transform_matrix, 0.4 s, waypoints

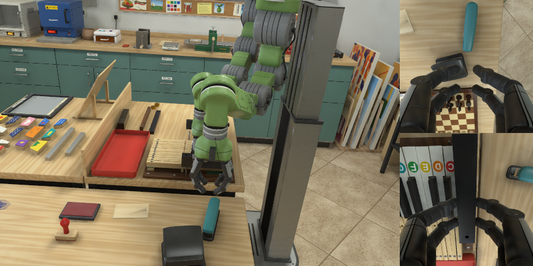R 294 308 97, -1 0 -100, -1 100 0, 23, tips 19 -19 146, 18 20 146, -18 20 146, -18 -19 146. L 264 585 172, 0 0 -100, -100 10 0, 18, tips 19 17 147, 18 -17 146, -18 -17 146, -18 17 146. Base. Camera 303 1294 677, 0 -90 -45, -100 -2 6
right matrix: -1.000 -0.011 -0.005 0.294 -0.011 1.000 -0.003 0.308 0.006 -0.003 -1.000 0.097; gripper: 0.023; thumb: 0.019 -0.019 0.146; index: 0.018 0.020 0.146; middle: -0.018 0.020 0.146; ring: -0.018 -0.019 0.146
left matrix: -0.096 -0.995 -0.001 0.264 -0.995 0.096 -0.001 0.585 0.001 0.001 -1.000 0.172; gripper: 0.018; thumb: 0.019 0.017 0.147; index: 0.018 -0.017 0.146; middle: -0.018 -0.017 0.146; ring: -0.018 0.017 0.146
base: 0.000 0.000 0.000

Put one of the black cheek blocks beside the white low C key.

right matrix: -1.000 0.000 -0.007 0.293 0.000 1.000 -0.007 0.308 0.007 -0.007 -1.000 0.088; gripper: 0.009; thumb: 0.019 0.006 0.134; index: 0.018 -0.017 0.125; middle: -0.018 -0.018 0.124; ring: -0.018 0.018 0.126
left thumb: 0.019 0.018 0.146; index: 0.018 -0.018 0.146; middle: -0.018 -0.018 0.146; ring: -0.018 0.018 0.146
